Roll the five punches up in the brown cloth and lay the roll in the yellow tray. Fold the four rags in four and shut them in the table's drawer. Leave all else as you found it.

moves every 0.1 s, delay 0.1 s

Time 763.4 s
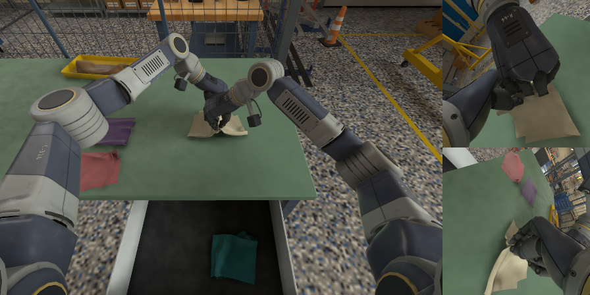C552 R497614362498597524400498499000t514537625i522551626m504551626r488547621l473549609e579589306 L497614379502600500400502500001t515463626i522448626m504448627r488453621l473451609e432562316 E500552

hold
R500495499 L500494498
R500489498 L500489498
R500484498 L499484498
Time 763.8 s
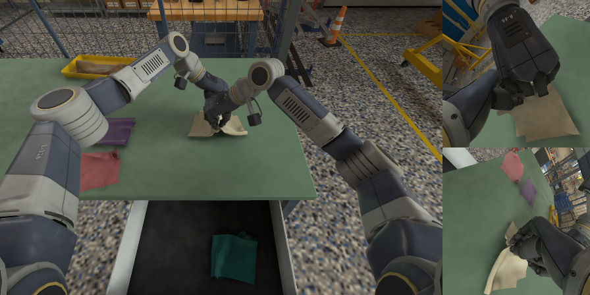C552 R497612362498597524400498499000t514537625i522551626m504551626r488547621l473549609e579588306 L497612379502600500400502500001t515463626i522448626m504448627r488453621l473451609e432561316 E500552

R500482498e501488506 L499482497e500489500
R500479498 L500479497e500487500
R500477498 L501478497e502489500
R500477497e498491504 L500477497e502489500
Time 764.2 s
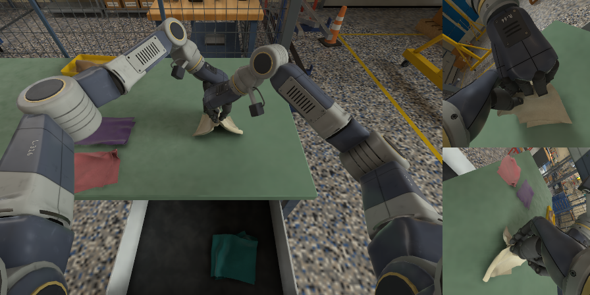C552 R497602362498597524400498499000t514537625i522551626m504551626r488547621l473549609e580583309 L497603378502600500400502500001t515463626i522448626m504448627r488453621l473451609e431556316 E500552

R500477497e498489505 L500477497
R500478495 L500477495
R501478493 L501478492
R502483487 L502483487
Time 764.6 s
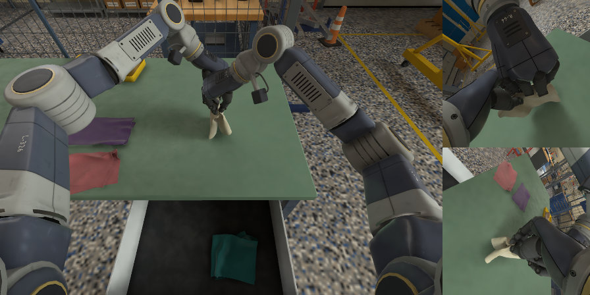C552 R498593360498597524400498499000t514537625i522551626m504551626r488547621l473549609e580578310 L497594377502600500400502500001t515463626i522448626m504448627r488453621l473451609e430551315 E500552

R503487483 L503486482
R504491480 L504491479
R504495478 L504496478
R504498477 L504498477e486496494
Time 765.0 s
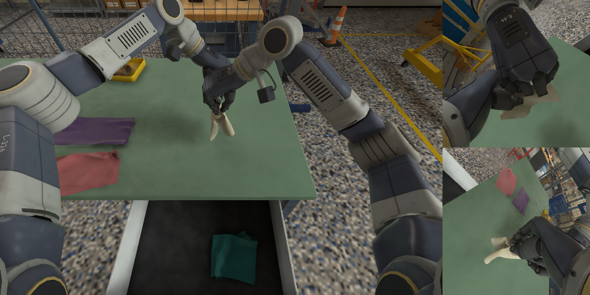C552 R499589352498597524400498499000t514537625i522551626m504551626r488547621l473549609e583578309 L499590369502600500400502500001t515463626i522448626m504448627r488453621l473451609e423549313 E500552

R504499477e510502495 L504498477
R504498479 L504498478
R504498481 L503498480
R503499483 L502499484
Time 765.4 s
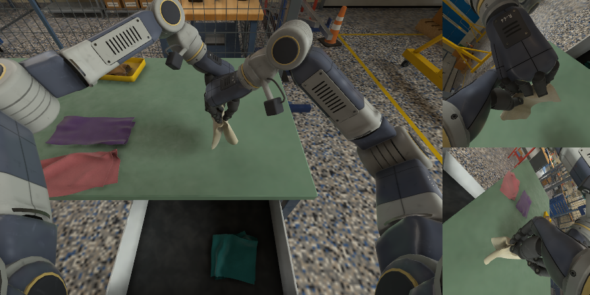C552 R501588342498597524400498499000t514537625i522551626m504551626r488547621l473549609e587579307 L500589359502600500400502500001t515463626i522448626m504448627r488453621l473451609e417547311 E500552

R502499487 L502499488
R501499493 L502499492
hold
hold
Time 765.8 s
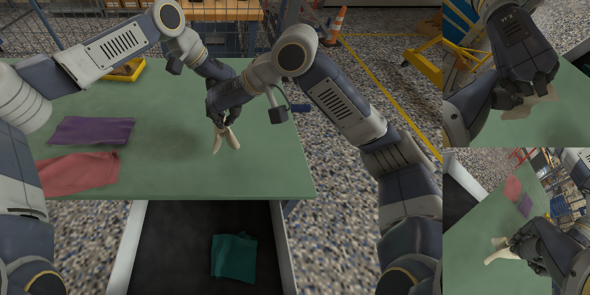C552 R502588340498597524400498499000t514537625i522551626m504551626r488547621l473549609e588580306 L501589357502600500400502499001t515463626i522448626m504448627r488453621l473451609e416547310 E500552

hold
hold
hold
B497500500
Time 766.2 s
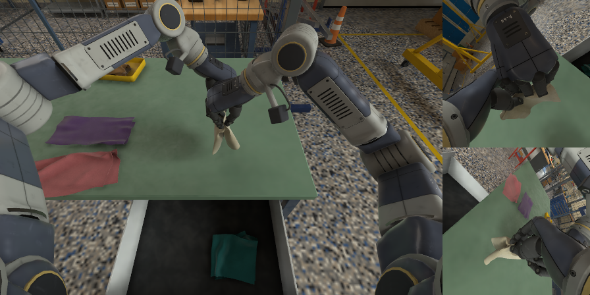C552 R501588340498597524400498499000t514537625i522551626m504551626r488547621l473549609e588580306 L501589356502600500400502500001t515463626i522448626m504448627r488453621l473451609e416547310 E500552

B487500500
B471499500
B457499501
B450499501
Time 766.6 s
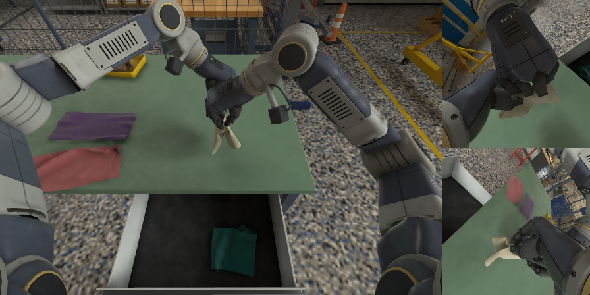C552 R501588339498597524400498499000t514537625i522551626m504551626r488547621l473549609e588580307 L501589355502600500400502500001t515463626i522448626m504448627r488453621l473451609e416547311 E500552

B451499501
B459499500
B474499500
B490500500
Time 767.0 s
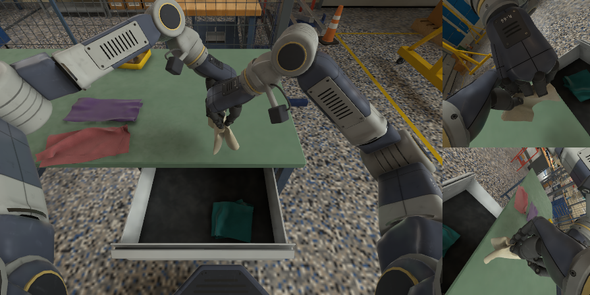C551 R502588341498597525400498499000t514537625i522551626m504551626r488547621l473549609e588580309 L501588358502600501400502500001t515463626i522448626m504448627r488453621l473451609e416547313 E500552

hold
hold
L499499498
hold
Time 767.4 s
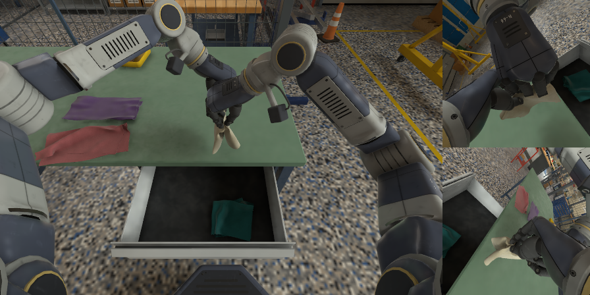C552 R501588340498597524400498499000t514537625i522551626m504551626r488547621l473549609e588580305 L501589356502600500400502500001t515463626i522448626m504448627r488453621l473451609e416547309 E500552

hold
hold
hold
hold
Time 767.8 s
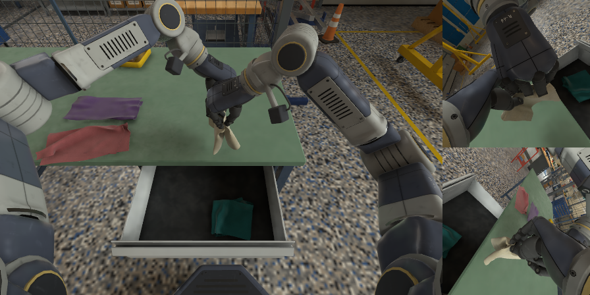C552 R502588340498597524400498499000t514537625i522551626m504551626r488547621l473549609e588580306 L501589357502600500400502500001t515463626i522448626m504448627r488453621l473451609e416547310 E500552

hold
hold
hold
hold
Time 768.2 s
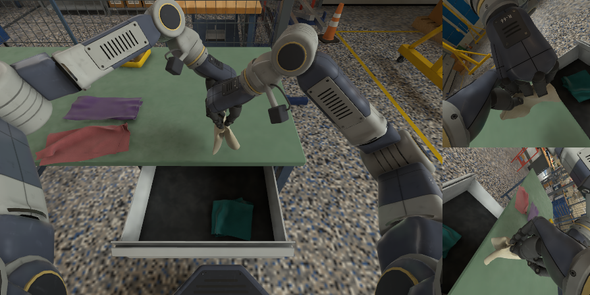C552 R501588340498597524400498499000t514537625i522551626m504551626r488547621l473549609e588580306 L501589356502600500400502500001t515463626i522448626m504448627r488453621l473451609e416547310 E500552

hold
hold
hold
hold
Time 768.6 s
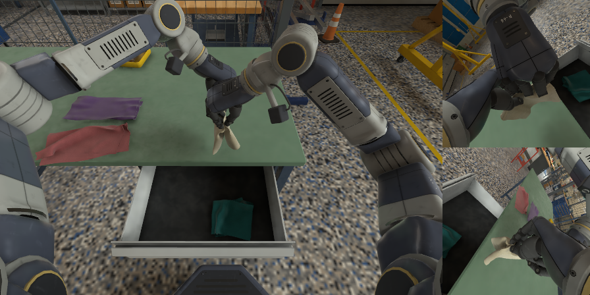C552 R501588340498597524400498499000t514537625i522551626m504551626r488547621l473549609e588580306 L501589357502600500400502500001t515463626i522448626m504448627r488453621l473451609e416547310 E500552

hold
hold
hold
hold
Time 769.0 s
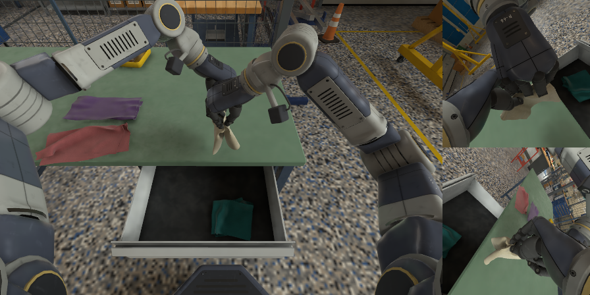C552 R501588340498597524400498499000t514537625i522551626m504551626r488547621l473549609e588580306 L501589356502600500400502500001t515463626i522448626m504448627r488453621l473451609e416547310 E500552

hold
R502500493 L502499493
R505500487 L504500487
R507500483500500499500 L506500483500500499500
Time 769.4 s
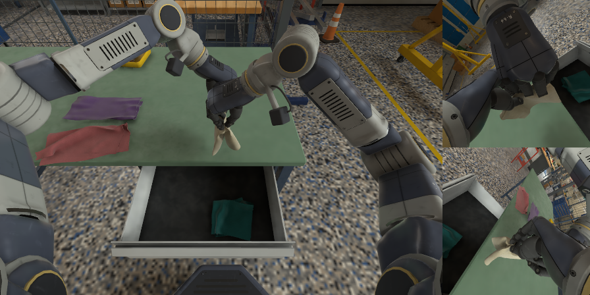C552 R503588337498597524400499499000t514537625i522551626m504551626r488547621l473549609e589581305 L502589353502600500400502500001t515463626i522448626m504448627r488453621l473451609e415547309 E500552

R507500480 L508499480
R508500477500500499500 L509500477500500499500e493499496
R510501474500500498500 L510500474500500498500e493498496
R510501472500500498500 L511500471500500498500e494496496
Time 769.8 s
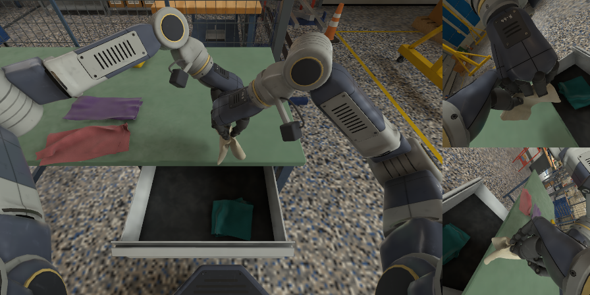C552 R507589327500597524400501499000t514537625i522551626m504551626r488547621l473549609e593582302 L507589343504600500400504500001t515463626i522448626m504448627r488453621l473451609e412547308 E500552

R510501470 L511500471
R511501470500500499500 L511501470500500499500
R511501470500500498500 L511501470500500498500
R511501471e510499492 L511500470500500498500e497495498
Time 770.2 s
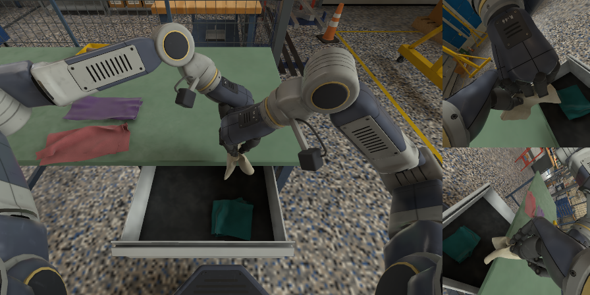C552 R512589314502597525400503499000t514537625i522551626m504551626r488547621l473549609e597584298 L512590330506600500400506500001t515463626i522448626m504447627r488453621l473451609e410545306 E500552

R511502471499500498500 L511501471500500498500e499493498
R512505471499500498500 L512505472500500498500e501496500
R512509474500500498500 L513510474499500498500e503499502
R512516479500500497500 L513516478499500497500
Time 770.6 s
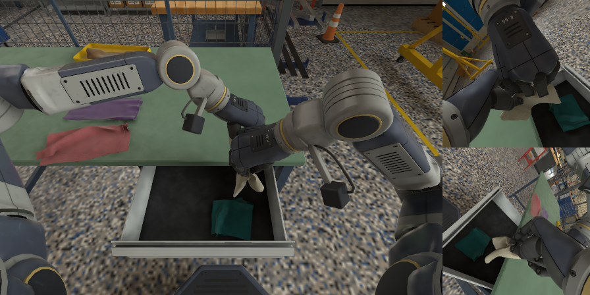C552 R517592304505597525400505499000t514537625i522551626m504551626r488547621l473549609e602586293 L517592320509600500400509499001t515463626i522448626m504447627r488453621l473451609e411542306 E500552

R513522484500500496500 L512521483500500497500
R512525489500500496500 L512525489500500497500
R511527492499500497500 L511527492500500496500
R511528494499500497500 L511528494500500496500e505514505
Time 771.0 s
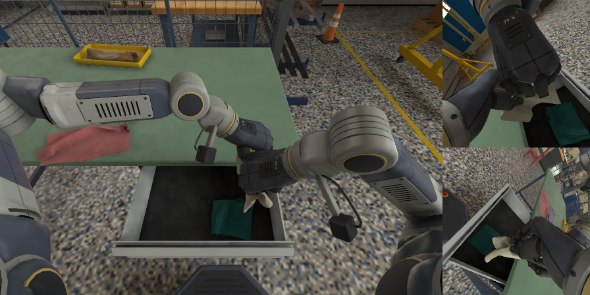C552 R522603299510597524400510500000t514537625i522551626m504551626r488547621l473549609e605594283 L522603315514599500401514499001t515463626i522448626m504447627r488453621l473451609e413548309 E500552

R510528494500500497500 L510528494500500497500
R510528494501500497500 L510528495501500497500
R509528495500499496500 L509528496501500496500
R506529496500499496500e503510473 L506529496500500496500
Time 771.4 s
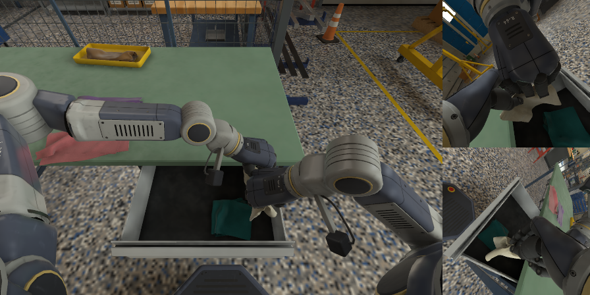C552 R527617297515596524401516499000t514537625i522551626m504551626r488547621l473549609e607603270 L527617313519598500402519500001t515463626i522448626m504447627r488453621l473451609e416554311 E500552

R504529497500500497500e503508474 L504530497500500497500
R503528498500500497500 L503529498500500497500
R502527498500500497500 L501527498500500497500e502520499
R501524499500500497500 L500524499501500497500
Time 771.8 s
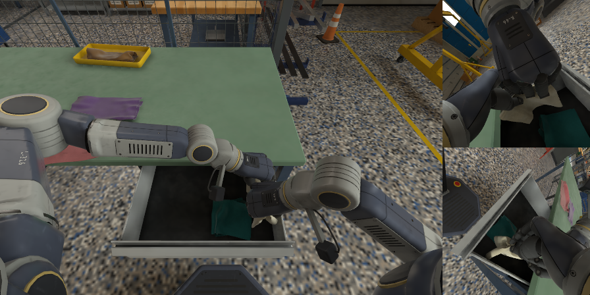C552 R529630296519595524402520499000t514537625i522551626m504551626r488547621l473549609e608606259 L529630313524597499403524500001t515463626i522448626m504447627r488453621l473451609e417564311 E500552

R500521499500500497500 L500521499501500497500
R500518499 L500518499500500498500
R500514499501500499500 L500514499500500498500
R500507499 L500508500
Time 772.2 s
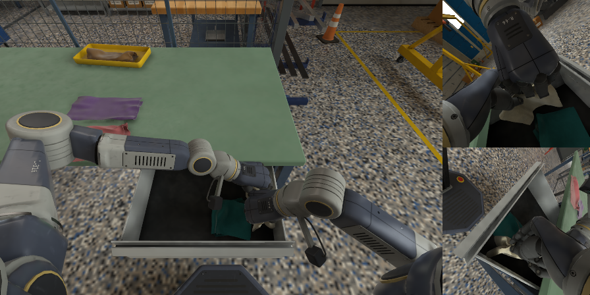C552 R529637296522594524403523499000t514537625i522551626m504551626r488547621l473549609e608607256 L529637313527596500404527500001t515463626i522448626m504447627r488453621l473451609e416572309 E500552

R500502499
hold
hold
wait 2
R497501499500500499500 L497501498
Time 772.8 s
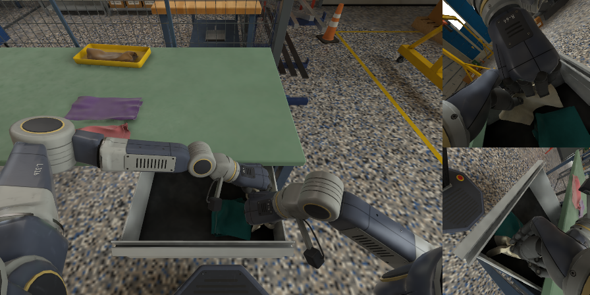C552 R529637296522594525403523499000t514537625i522551626m504551626r488547621l473549609e608607255 L529637313527596500404527500001t515463626i522448626m504447627r488453621l473451609e416573309 E500552

R493504499500500498500 L493503499500500499500
R490506499500500498500 L490506499500500498500
R488507499500500498500 L488507499500500498500
R487508499500500497500 L487508499500500498500
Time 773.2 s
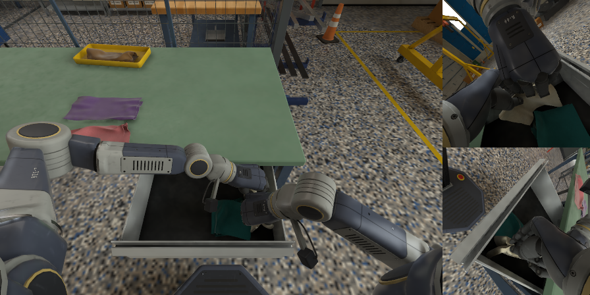C552 R526639296524594525403525499000t514537625i522551626m504551626r488547621l473549609e605609260 L526639313529596500404529500001t515463626i522448626m504447627r488453621l473451609e412577305 E500552

R487508499 L487508499500500497500e485516485
R487508500500500498500 L487508499
R487509499500500498500 L487509499500500498500
R487509499 L487510499
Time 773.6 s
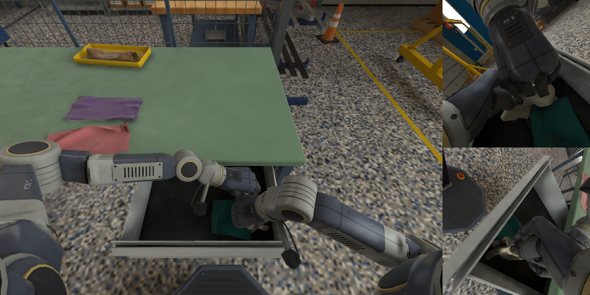C552 R521643296528593524404529499000t514537625i522551626m504551626r488547621l473549609e600612265 L521643313532595500405532500001t515463626i522448626m504447627r488453621l473451609e406584299 E500552

R487509499 L488509499
R488509499 L488509499
R488510499 L488510499
R488510499 L488510499
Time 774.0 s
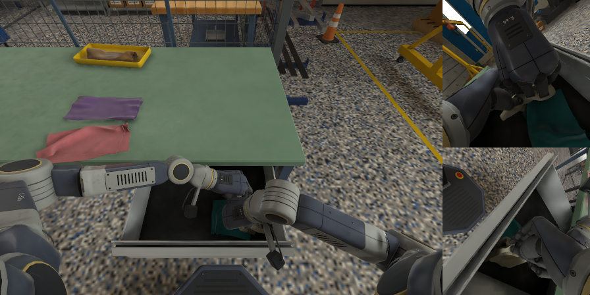C552 R515648296528593524404529499000t514537625i522551626m504551626r488547621l473549609e595615267 L515648313533594500406533500001t515463626i522448626m504447627r488453621l473451609e402589292 E500552

R488509499 L488510499
R489509499 L488509500
R490508499 L489508499
R491507499 L491507499
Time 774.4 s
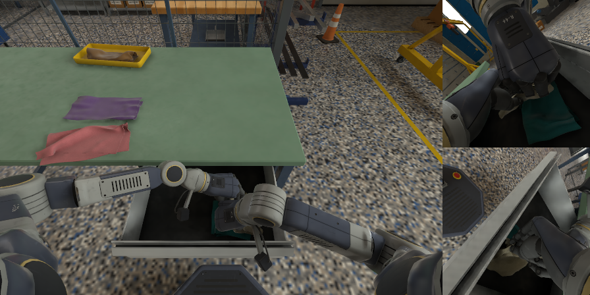C552 R510652296528593524404529499000t514537625i522551626m504551626r488547621l473549609e591617268 L510652313533594500406533500001t515463626i522448626m504447627r488453621l473451609e399593287 E500552

R493505499 L494505499e497501496
R497503499 L497503499
hold
hold
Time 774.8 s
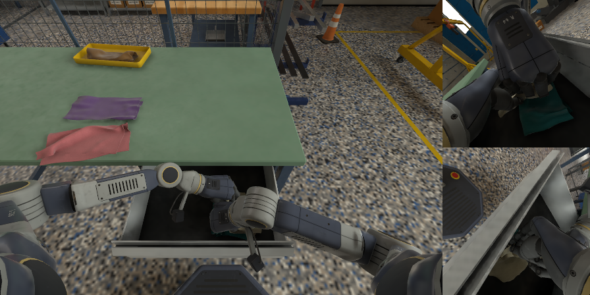C552 R508654296528593524404529499000t514537625i522551626m504551626r488547621l473549609e590618268 L508654313533594500406533500001t515463626i522448626m504447627r488453621l473451609e399594285 E500552

hold
hold
R496502499 L496501500
R493505500 L493504500
R490507500 L490507499
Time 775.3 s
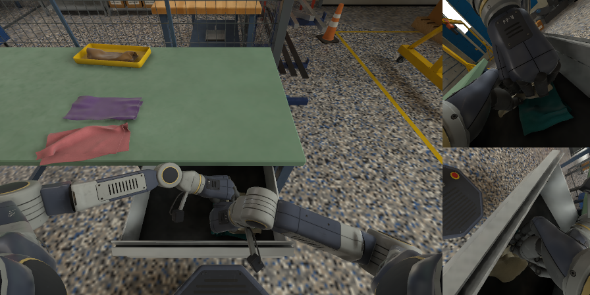C552 R507654296528593524404529499000t514537625i522551626m504551626r488547621l473549609e589618269 L507654313533594500406533500001t515463626i522448626m504447627r488453621l473451609e398594284 E500552

R488508499 L488508499
R487508499 L487508499
R487508499 L487509499
R488509499 L487509499
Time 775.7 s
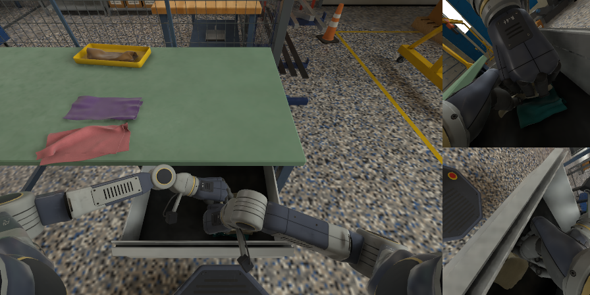C552 R502658296528593524404529499000t514537625i522551626m504551626r488547621l473549609e584620269 L502658313533594500406533500001t515463626i522448626m504447627r488453621l473451609e396597278 E500552

R487508499 L487508499
R486507499e486507498 L487507499e495501491
R486506499 L487505499
R488504499 L488504500
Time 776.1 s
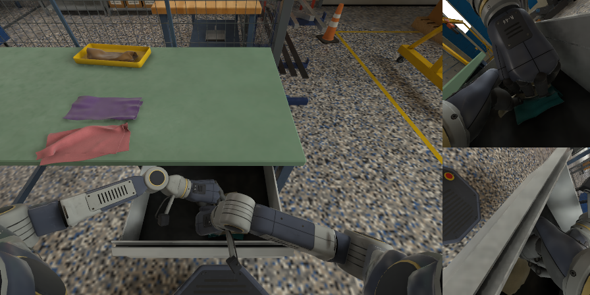C552 R496661296528593524404529499000t514537625i522551626m504551626r488547621l473549609e578623269 L496661313533594500406533500001t515463626i522448626m504447627r488453621l473451609e394599273 E500552

R491502499 L491503499
R496501499 L495501499
hold
hold
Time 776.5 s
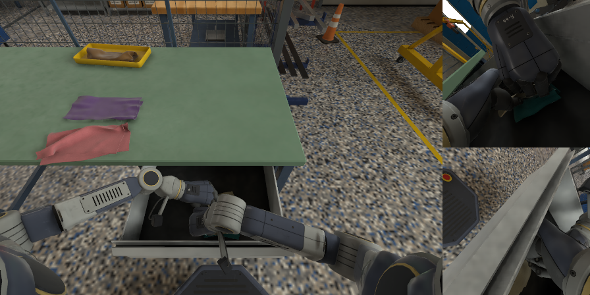C552 R493663296528593524404529499000t514537625i522551626m504551626r488547621l473549609e576624270 L493662313533594500406533500001t515463626i522448626m504447627r488453621l473451609e393599271 E500552

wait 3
L500500500
hold
L501499500
hold
R500500499
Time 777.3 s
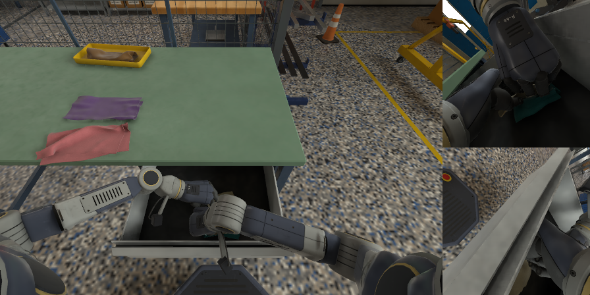C552 R493663296528593524404529499000t514537625i522551626m504551626r488547621l473549609e576624270 L493662313533594500406533500001t515463626i522448626m504447627r488453621l473451609e393599271 E500552

hold
Rt502512496i499495498m500498498r499503501l499503500 Lt501486496i498506498m500503498r499497501l499498501
Rt501499499i499507501m500509500r499511501l498508501 Lt500499498i499494501m499492499r499489501l498489502
Rt501485499i499517501m500516500r499523502l498521501 Lt500514499i499483501m500482499r499479501l499477501
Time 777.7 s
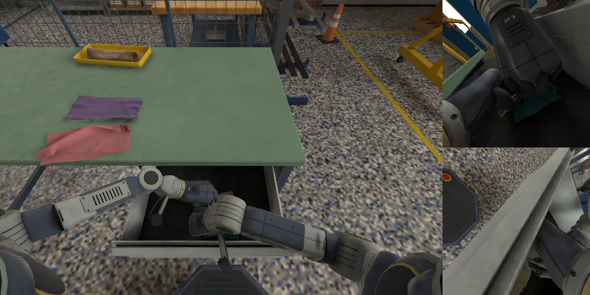C552 R493663296528593524404529499003t514537624i521554626m504556626r487553622l471554610e576624270 L493662313533594500406533500004t515463625i521446627m504443626r487447622l471444611e393599271 E500552

Rt501480500i499520501m500519500r499529501l500525500 Lt500519499i500482499m500478499r500478500l500475499
Rt500482500i500515500m500512499r501520499 Lt500519499i500481498r501485500l501483498
Ri500511498m500510499r501509498 Lt500510499r501491499l501491499
Rt500497500l501505499 Lr500494499
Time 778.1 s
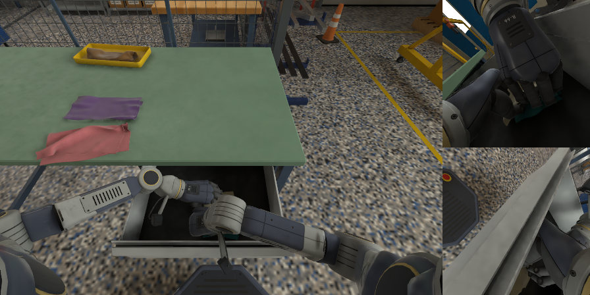C552 R493663296528593524404529499041t515518625i521573626m504573625r487577622l472576610e576624270 L493662313533594500406533500043t515482624i521425626m504424625r488427622l472422609e393599271 E500552

Ri500504499 Lt500501500l501498500
Rm500502500
Lr500499500
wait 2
R496494500 L496494500
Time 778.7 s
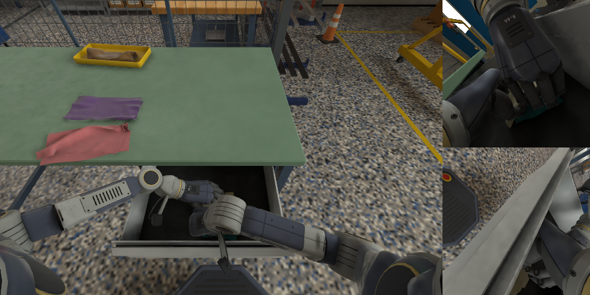C552 R493663296528593524404529499044t515517625i521576625m504576625r487577622l472579609e576624270 L493662313533594500406533500044t515483624i521424625m504424625r487424621l473421609e393599271 E500552

R491487500 L491487500
R491480499499500502500 L489480502501500502500
R493474499498501504500 L491475503501500504500e489474511
R497469499497501506500 L495469503500500507500
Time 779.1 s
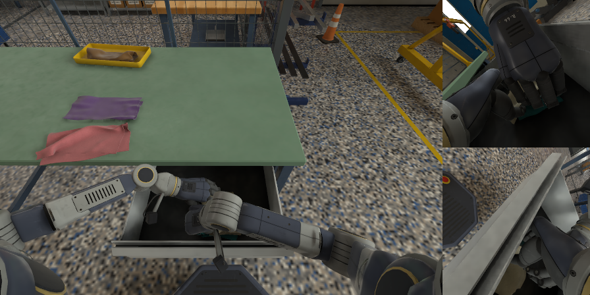C552 R489656296526594523404527499044t515517625i521576625m504576625r487577622l472579609e572623273 L489656314531595501405531500044t515483624i521424625m504424625r487423621l473421609e389592272 E500552

R501465499495501508500 L497465504499500509500
R503463500495501509500 L498463504500500509500
R503463500495501509500 L498462504500500509500e499457522
R503463500494501507500 L499462505500500507500e500459518
